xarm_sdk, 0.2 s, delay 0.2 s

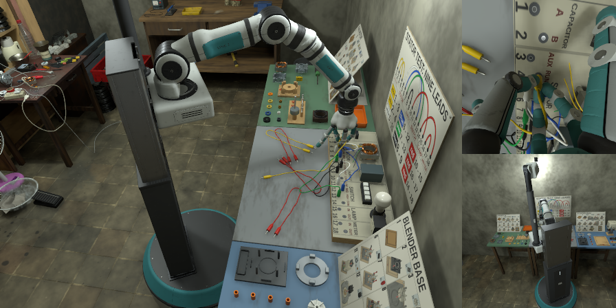R 696 -112 67, 0 0 -100, 28 -96 0, 6, tips 0 -12 147, 102 -33 138, 6 8 147, -6 9 147, -98 -32 141. Base. Camera -13 -1097 1017, 17 74 -66, 96 -28 -7
arm.set_servo_cartesian([695.9, -112.3, 67.0, 180.0, -0.2, 16.0])
arm.set_gripper_position(34)
arm.move_thumb(0.0, -12.0, 146.9)
arm.move_index(102.2, -33.0, 138.2)
arm.move_middle(6.4, 8.5, 147.1)
arm.move_ring(-6.4, 8.8, 147.1)
arm.move_little(-98.3, -31.9, 141.1)
base.move(0.0, 0.0, 0.0)

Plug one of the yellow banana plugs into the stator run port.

arm.set_servo_cartesian([695.9, -112.3, 64.1, 180.0, -0.2, 16.0])
arm.set_gripper_position(23)
arm.move_thumb(0.0, 9.9, 132.3)
arm.move_index(94.4, -30.8, 143.2)
arm.move_middle(-5.9, -8.1, 133.9)
arm.move_ring(6.6, -8.7, 133.5)
arm.move_little(-100.7, -32.5, 139.2)
base.move(0.1, 0.1, 0.0)
